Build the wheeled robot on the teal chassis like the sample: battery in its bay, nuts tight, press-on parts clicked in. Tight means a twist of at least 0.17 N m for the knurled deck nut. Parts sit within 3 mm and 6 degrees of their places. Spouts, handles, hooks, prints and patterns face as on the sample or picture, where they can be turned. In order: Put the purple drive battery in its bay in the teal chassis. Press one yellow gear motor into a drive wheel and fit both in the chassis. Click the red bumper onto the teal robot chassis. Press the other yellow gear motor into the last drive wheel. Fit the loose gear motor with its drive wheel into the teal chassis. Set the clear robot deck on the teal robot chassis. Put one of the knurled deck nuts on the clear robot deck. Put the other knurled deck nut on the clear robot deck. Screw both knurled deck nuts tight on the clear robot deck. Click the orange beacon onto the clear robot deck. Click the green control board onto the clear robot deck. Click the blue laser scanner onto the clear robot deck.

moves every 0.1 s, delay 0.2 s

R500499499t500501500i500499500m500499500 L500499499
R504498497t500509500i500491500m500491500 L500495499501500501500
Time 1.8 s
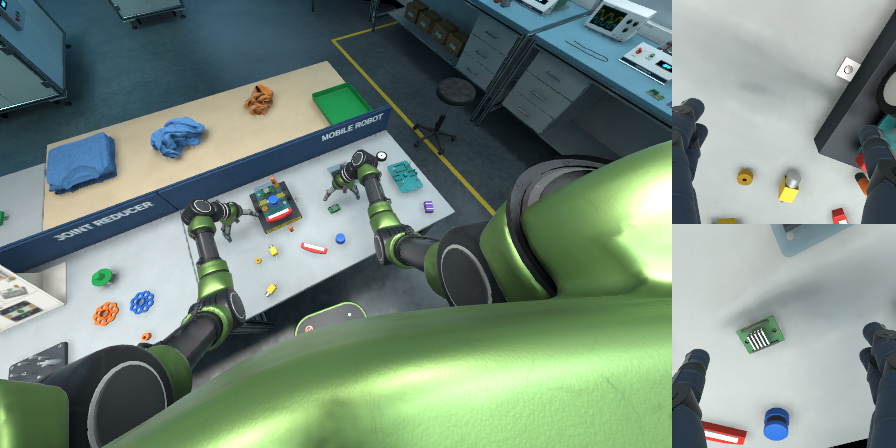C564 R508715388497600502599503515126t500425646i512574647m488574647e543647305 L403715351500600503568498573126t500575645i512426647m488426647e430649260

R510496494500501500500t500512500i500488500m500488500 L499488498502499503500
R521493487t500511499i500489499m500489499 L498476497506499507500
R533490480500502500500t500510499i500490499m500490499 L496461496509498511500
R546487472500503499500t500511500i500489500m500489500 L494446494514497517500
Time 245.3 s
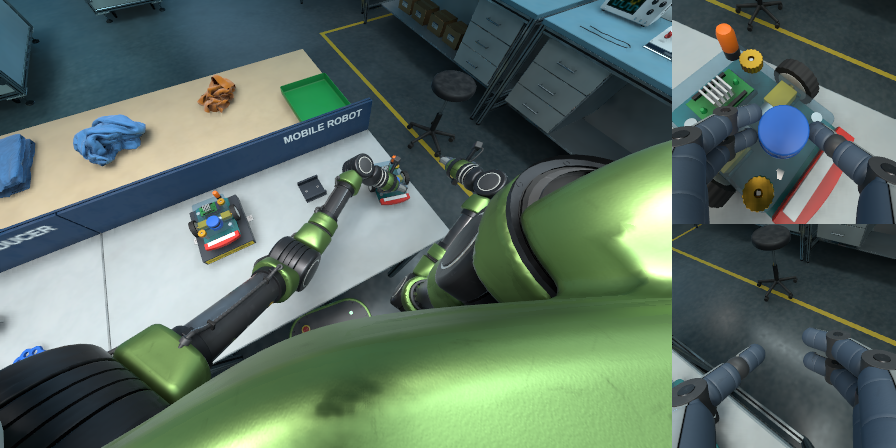C564 R605652382535558574590500457032t500475646i512524646m488524647e553656271 L556675381545572553576500435044t500531644i512471646m488468646e476630286

L482452476t500503501
L478450470i500498500m500499501
L477453468
L480462472
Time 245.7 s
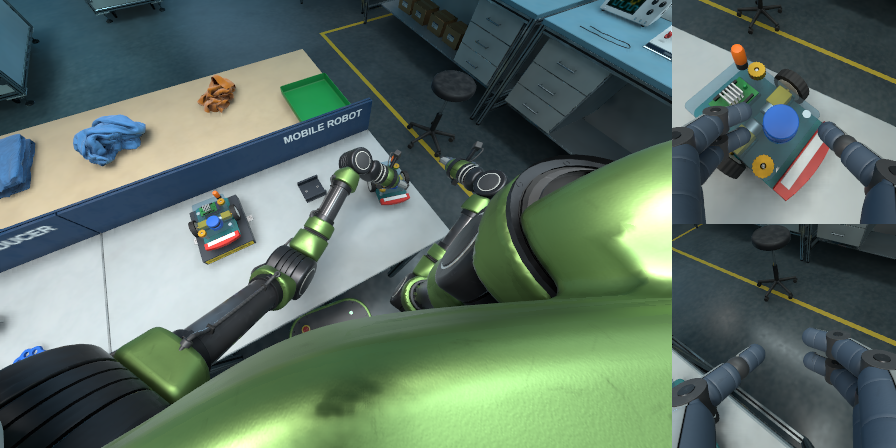C564 R605652382535558574590500457032t500475646i512524646m488524647e553656271 L552661375545572553576500435057t500538645i512464647m488464646e473635281

L484472478
L490484486
hold
hold
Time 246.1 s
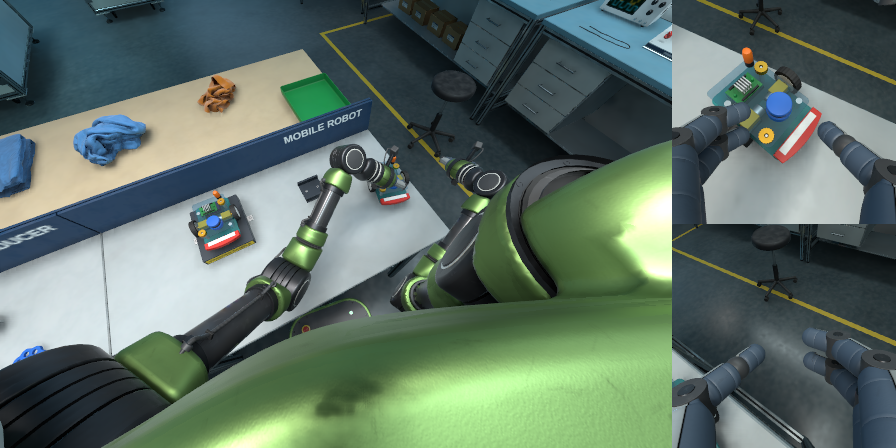C564 R605652383535558574590500457032t500475646i512524646m488524647e554656271 L546651367545572553576500436058t500538646i512464647m488463647e470639277

hold
hold
hold
hold
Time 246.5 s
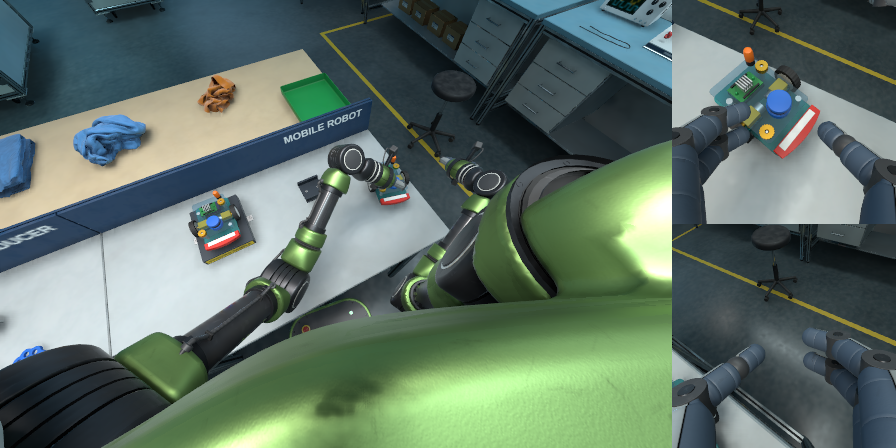C564 R605652383535558574590500457032t500475646i512524646m488524647e554656271 L546651367545572553576500436058t500538646i512464647m488463647e470640276

L499499499
hold
hold
hold
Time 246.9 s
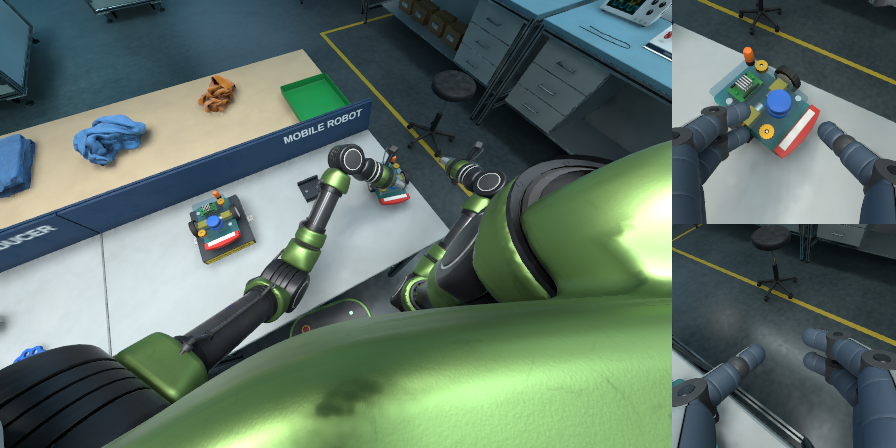C564 R605652383535558574590500457032t500475646i512524646m488524647e554656271 L546651367545572553576500435058t500538646i512464647m488463647e470640276

hold
hold
hold
hold
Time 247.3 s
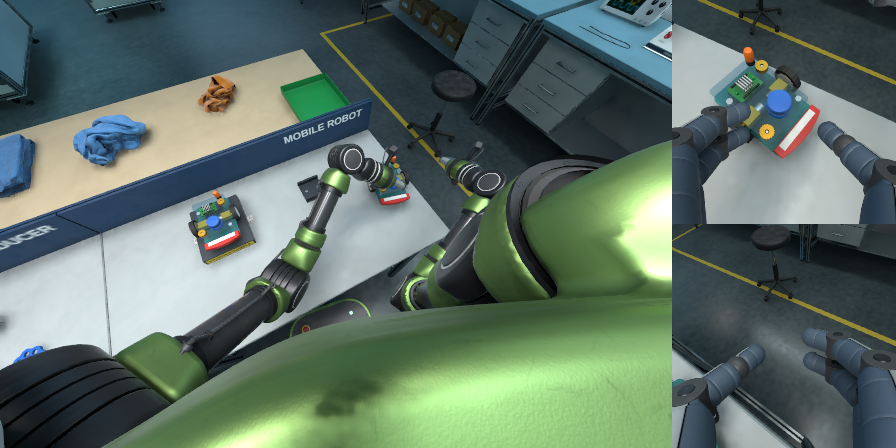C564 R605652383535558574590500457032t500475646i512524646m488524647e554656271 L546651367545572553576500435058t500538646i512464647m488463647e470640276

done
